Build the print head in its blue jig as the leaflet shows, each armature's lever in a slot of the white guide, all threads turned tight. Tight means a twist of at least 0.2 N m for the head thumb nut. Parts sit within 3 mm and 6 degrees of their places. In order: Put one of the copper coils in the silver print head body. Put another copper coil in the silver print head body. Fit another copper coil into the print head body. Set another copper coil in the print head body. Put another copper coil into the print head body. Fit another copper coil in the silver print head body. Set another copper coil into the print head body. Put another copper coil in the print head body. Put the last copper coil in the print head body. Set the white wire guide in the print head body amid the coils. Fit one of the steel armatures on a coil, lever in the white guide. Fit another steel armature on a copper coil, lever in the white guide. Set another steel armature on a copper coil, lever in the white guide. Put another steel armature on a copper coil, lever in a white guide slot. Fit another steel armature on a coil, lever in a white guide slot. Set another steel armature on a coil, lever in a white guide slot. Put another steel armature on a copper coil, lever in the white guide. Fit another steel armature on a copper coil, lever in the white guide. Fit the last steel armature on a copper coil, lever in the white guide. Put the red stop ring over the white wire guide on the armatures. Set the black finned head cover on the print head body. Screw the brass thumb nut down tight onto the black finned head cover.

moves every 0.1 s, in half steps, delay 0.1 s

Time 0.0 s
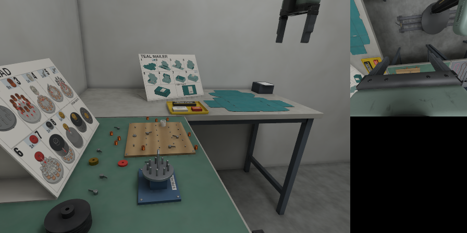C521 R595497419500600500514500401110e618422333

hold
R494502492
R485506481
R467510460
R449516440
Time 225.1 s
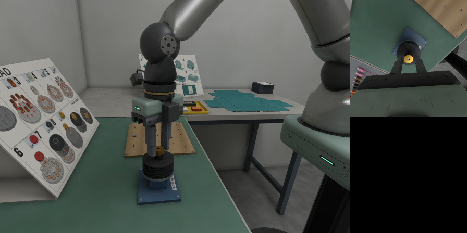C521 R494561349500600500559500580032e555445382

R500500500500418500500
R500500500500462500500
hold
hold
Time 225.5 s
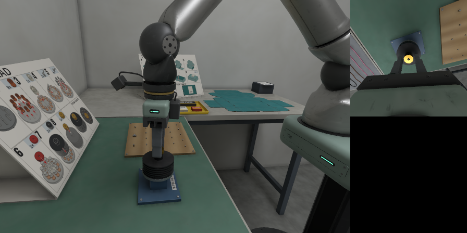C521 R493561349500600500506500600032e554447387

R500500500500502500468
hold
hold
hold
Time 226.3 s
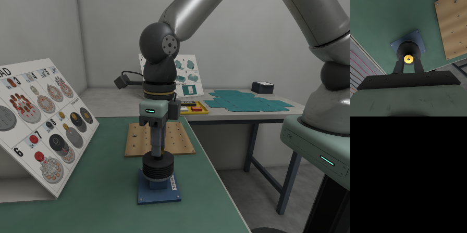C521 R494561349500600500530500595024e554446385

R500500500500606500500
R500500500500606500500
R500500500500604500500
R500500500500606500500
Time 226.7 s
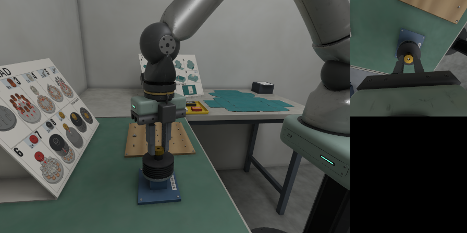C521 R493561349500600500590500544024e557444377

R500500500500606500500
R500500500499606498500
R500500500499606498500
R500500500500604500500
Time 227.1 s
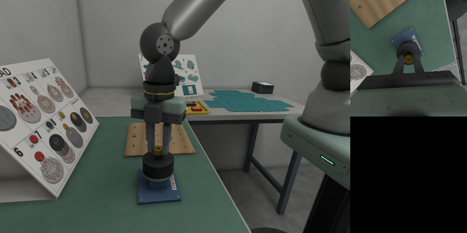C521 R493561349500600499593500464024e559444370

R500500500500604500500
R500500500499606498500
R500500500499606498500
R500500500499606498500e511508460
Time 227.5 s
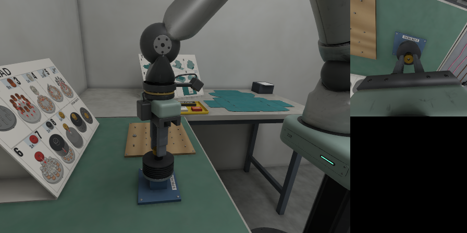C521 R493561349500600500538500408024e561444363

R500500500500606500500
R501500502500606500500
R501500502499606498500
R501500502499606498500
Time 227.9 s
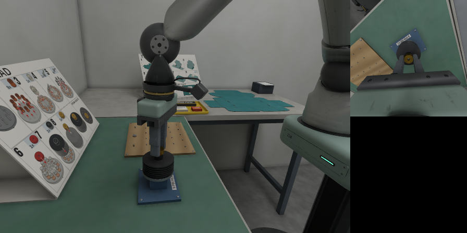C521 R493561349500600500459499409024e564446354

R501500502500606500500
R501500502502604499500
R501502502502604499500
R501502502502606499500
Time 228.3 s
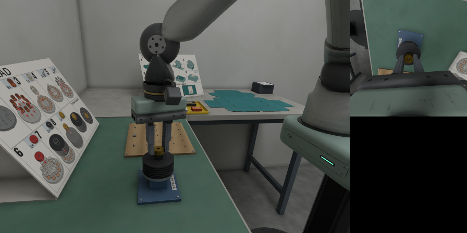C521 R493561349500600499405500468024e565448347

R501502502500606500500
R501502502500606500500
R501500502501582497500
R501500502501538497500
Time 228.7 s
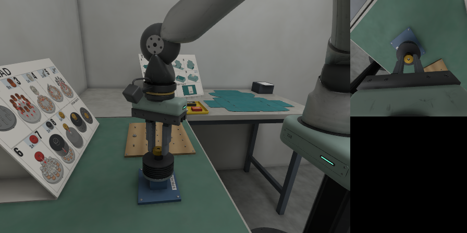C521 R493562349499600499412500547024e567451339

R501500502500508500500
hold
hold
R501500502500498500510
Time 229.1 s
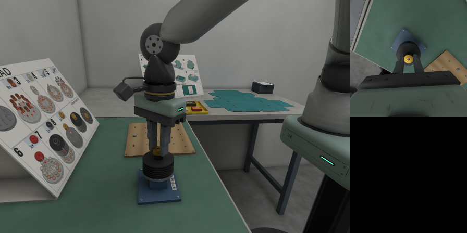C521 R493562349500600499421500561024e568452338

R501500502500498500508
R500500500
hold
R500502500500476500500
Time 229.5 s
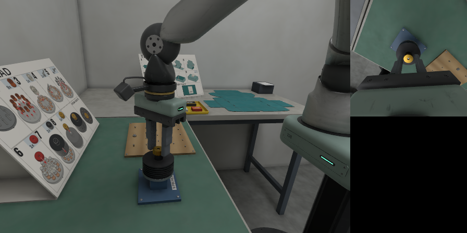C521 R494561349500600499421500561032e568452338

R500502500500432500500e494492516
R500500500500404500500
R499498498500396500500
R500498500500394500500
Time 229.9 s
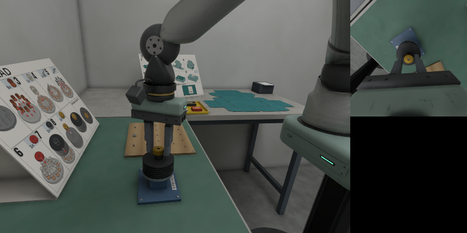C521 R494562349500600499402500521032e567450341

R500500500500394500500
R500500500500394500500
R498500501500394500500
R500500500500394500500
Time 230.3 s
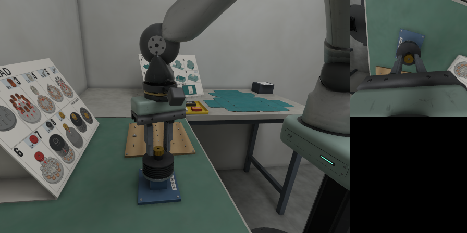C521 R493562349500600500418500443032e565447349

R500500500500394500500
R500500500500396500500
R500498500498396501500
R500500500498394501500
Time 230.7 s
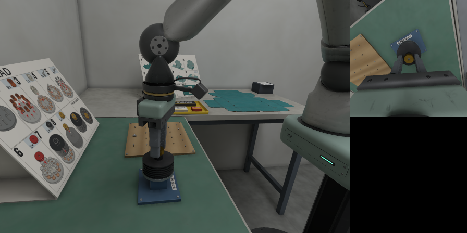C521 R493562349500600500485500401032e562445357

R500500500500394500500
R499500498500396500500e494500525
R499500498500394500500
R500500500500394500500
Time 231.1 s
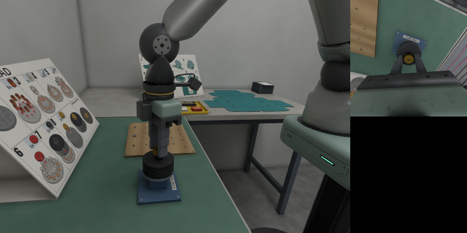C521 R493562349500600499562499421032e560444365

R501500502500396500500
R500500500500396500500
R500500500500394500500
R500500500498394501500
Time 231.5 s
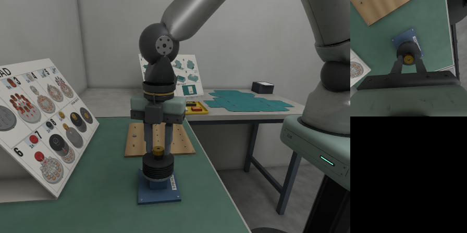C521 R493562349501600500600499491032e558444372

R502500499498394501500
R502500499500394500500
R500500500500396500500
R500500500498396501500
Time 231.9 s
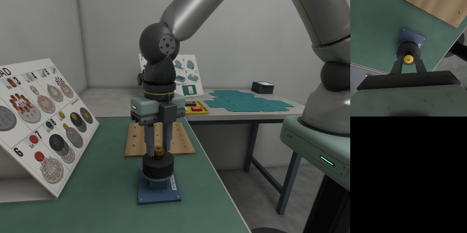C521 R494562349500600500574500567032e556445380

R500500500498394501500
R500500500501418502500
R500502500500462500500
hold
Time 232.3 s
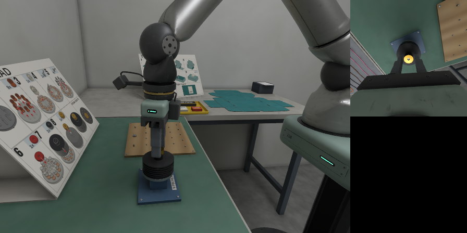C521 R493561349500600500510500600032e554447387

hold
R500498500500502500468
hold
hold
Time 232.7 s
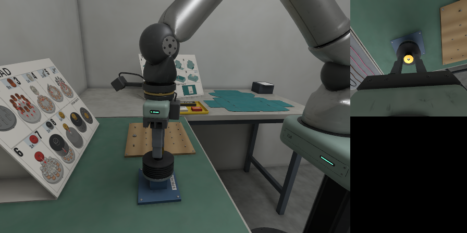C521 R494562349500600499506501600025e553447387

hold
R500500500500524500500
R500500500500566500500
R500500500500596500500e512488462
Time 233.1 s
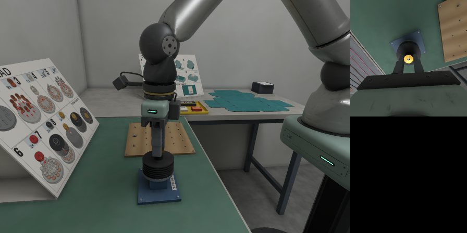C521 R494562349500600499521501598024e554447387

R500500500500606500500
R500500500502606499500
R500500500502606499500
R500500500500606500500
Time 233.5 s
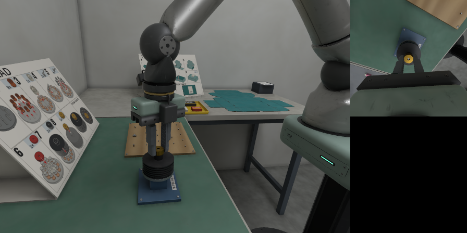C521 R494562348500600499585500553024e556445379

R501500502500606500500
R501500502500604500500
R501500502501606497500
R501500502501606497500
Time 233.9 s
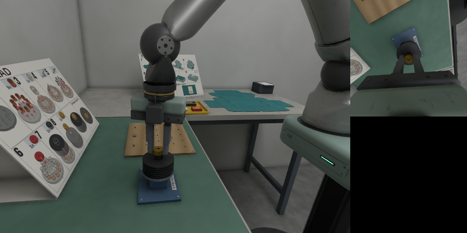C521 R493562348500600499597500474024e559444372

R501500502500606500500
R501500502500604500500
R501500502501606497500
R501500502501606497500
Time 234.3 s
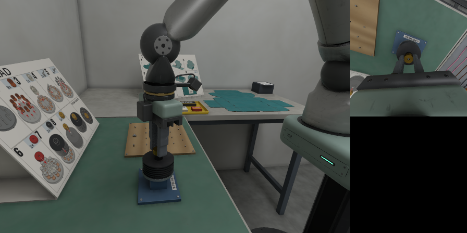C521 R493562349499600499548500412024e561444364

R501500502499606498500e511506460
R501500502500606500500
R501500502500606500500
R501500502500604500500
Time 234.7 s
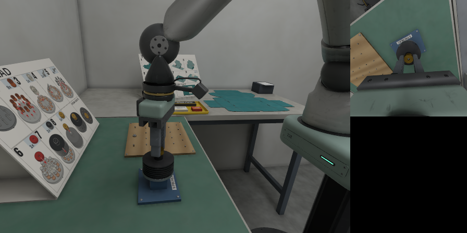C521 R493562349500600500468500405024e563445356

R501500502500604500500
R501500502500606500500
R501500502500606500500
R500500500499606498500
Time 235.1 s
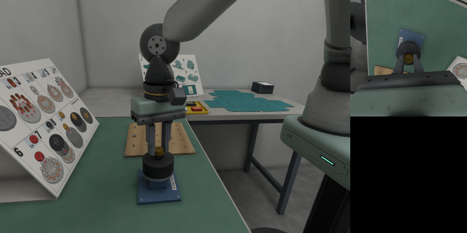C521 R493562349500600500409500458024e565447349

R500500500499606498500
R500500500502606499500
R500500500502604499500
R500500500500580500500
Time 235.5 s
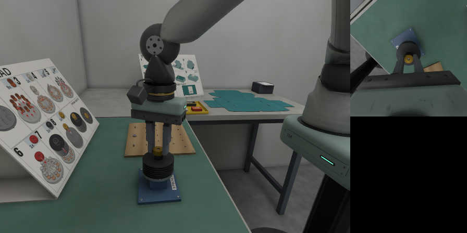C521 R494562349500600500407500538024e567450341

R500500500500538500500
hold
hold
R500500500500500500510
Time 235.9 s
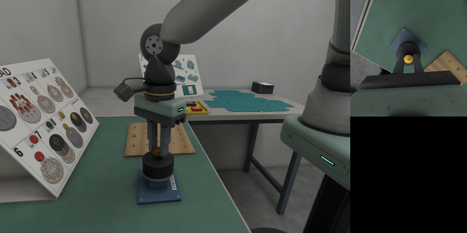C521 R494562349500600499421500561024e568452337

R500500500500500500508
hold
hold
R500500500500492500500
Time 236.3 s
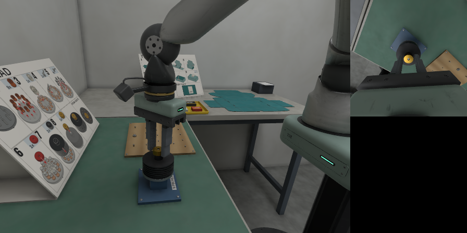C521 R494562349500600499421500561032e568452337

R500500500500454500500
R501500502500414500500e493490523
R500500500500398500500
R500500500500396500500
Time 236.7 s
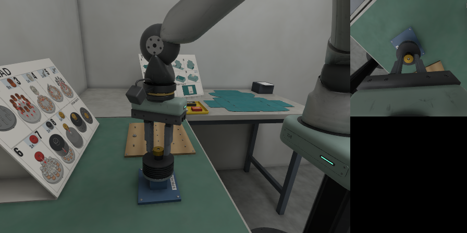C521 R494562349500600500402500521032e567451340

R498500501500394500500
R500500500500394500500
R500500500500394500500
R500500500500394500500
